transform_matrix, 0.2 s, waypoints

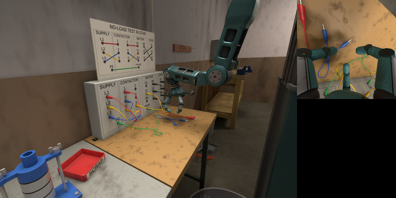R 364 -54 74, -11 32 -94, 20 94 29, 53, tips 0 -35 141, 30 18 141, -30 17 140. Base. Camera 47 667 381, 56 -79 -27, -82 -57 -4
matrix: -0.974 0.200 -0.107 0.364 0.158 0.935 0.318 -0.054 0.163 0.292 -0.942 0.074; gripper: 0.053; thumb: 0.000 -0.035 0.141; index: 0.030 0.018 0.141; middle: -0.030 0.017 0.140
base: 0.000 0.000 0.000

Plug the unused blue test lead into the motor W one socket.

matrix: -0.940 0.215 -0.265 0.385 0.122 0.937 0.327 -0.065 0.319 0.275 -0.907 0.065; gripper: 0.035; thumb: 0.000 -0.027 0.137; index: 0.021 0.012 0.137; middle: -0.021 0.012 0.137
